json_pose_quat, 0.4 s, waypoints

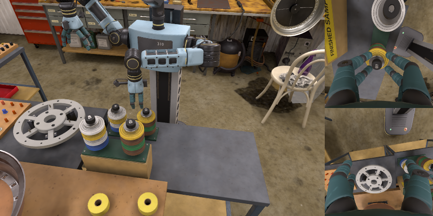R 330 -316 1167, 0 0 -100, 0 100 0, 112, tips 19 -66 131, 19 66 131, -19 66 131, -19 -66 131. L 458 28 990, 0 1 -100, -93 -35 0, 28, tips 19 22 131, 19 -22 131, -19 -23 131, -19 22 131. Base. Camera 1119 346 1610, -71 -21 -67, -29 96 1
{"right": {"position": [0.330, -0.316, 1.167], "rotation": [0.001, 0.000, -1.000, 0.000], "gripper": 0.112, "thumb": [0.019, -0.066, 0.131], "index": [0.019, 0.066, 0.131], "middle": [-0.019, 0.066, 0.131], "ring": [-0.019, -0.066, 0.131]}, "left": {"position": [0.458, 0.028, 0.990], "rotation": [0.001, -0.823, 0.568, 0.003], "gripper": 0.028, "thumb": [0.019, 0.022, 0.131], "index": [0.019, -0.022, 0.131], "middle": [-0.019, -0.023, 0.131], "ring": [-0.019, 0.022, 0.131]}, "base": [0.000, 0.000, 0.000]}

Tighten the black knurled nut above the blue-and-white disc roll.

{"right": {"position": [0.329, -0.316, 1.167]}, "left": {"position": [0.467, -0.037, 0.990], "rotation": [0.001, -0.938, 0.348, -0.001], "index": [0.019, -0.023, 0.131]}}
